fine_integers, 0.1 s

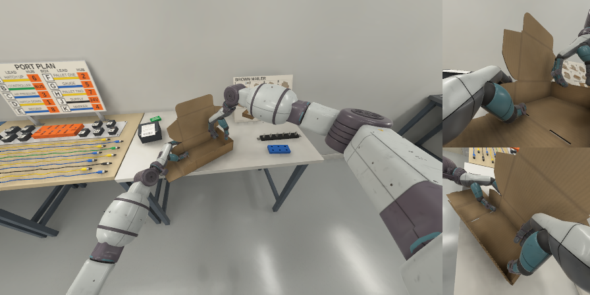R 799 -81 943, -23 -14 -96, 58 77 -26, 50, tips 21 22 154, 29 93 154, 6 94 155. L 783 131 868, 48 -68 -55, -83 -15 -54, 27, tips 34 -42 150, 30 -91 154, 6 -88 154. Base. Head -7 45. Camera 175 -11 1482, 70 -8 -71, -12 -99 0
79918,-8102,94290,-9584,-27873,3150,5048,2122,2230,15372,2943,9284,15433,576,9352,15455,78287,13133,86756,18029,-19598,14275,2723,3438,-4180,15021,2999,-9097,15423,587,-8789,15436,0,0,0,-1210,7860

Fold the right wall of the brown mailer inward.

79740,-7061,93933,-9331,-28961,1132,5026,2103,2235,15374,2939,9287,15430,613,9348,15403,78347,13024,86428,18134,-19508,13946,4181,2429,-2678,15322,3008,-9034,15415,587,-8889,15436,0,0,0,-1203,7855
